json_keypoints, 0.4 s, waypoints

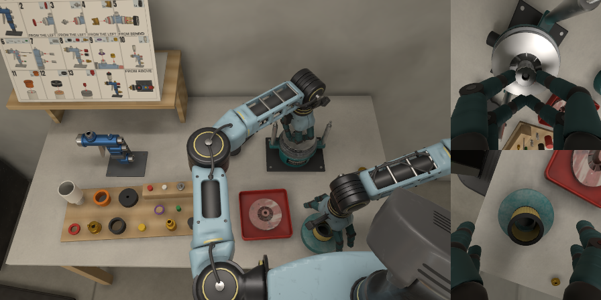R 280 -34 105, 0 0 -100, 87 50 0, 112, tips 18 -73 127, 19 72 128, -19 72 128, -19 -72 128. L 543 39 144, 0 0 -100, -89 -46 0, 20, tips 18 18 130, 19 -19 131, -19 -5 126, -19 6 126. Base. Camera -10 200 1032, 49 5 -87, 2 -100 -4
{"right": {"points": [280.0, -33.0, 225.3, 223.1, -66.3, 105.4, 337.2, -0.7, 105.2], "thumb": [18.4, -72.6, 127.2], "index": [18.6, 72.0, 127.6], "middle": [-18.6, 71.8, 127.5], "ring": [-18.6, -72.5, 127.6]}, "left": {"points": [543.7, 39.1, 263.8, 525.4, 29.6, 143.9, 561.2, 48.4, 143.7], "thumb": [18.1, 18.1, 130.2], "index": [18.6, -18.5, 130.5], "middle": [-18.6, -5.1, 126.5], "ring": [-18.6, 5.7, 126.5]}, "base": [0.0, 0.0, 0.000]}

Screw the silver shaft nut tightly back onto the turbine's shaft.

{"right": {"points": [280.2, -32.8, 225.2, 223.2, -66.2, 105.3, 337.4, -0.5, 105.1], "thumb": [18.3, -73.4, 126.8], "index": [18.6, 72.6, 126.9], "ring": [-18.6, -72.3, 127.7]}, "left": {"points": [559.7, 38.6, 264.0, 547.9, 44.0, 144.0, 571.3, 33.1, 144.0], "thumb": [18.1, 8.6, 126.7], "index": [18.6, -3.5, 124.5], "middle": [-18.6, 2.9, 122.5], "ring": [-18.6, -2.3, 122.5]}, "base": [0.0, -0.1, 0.000]}
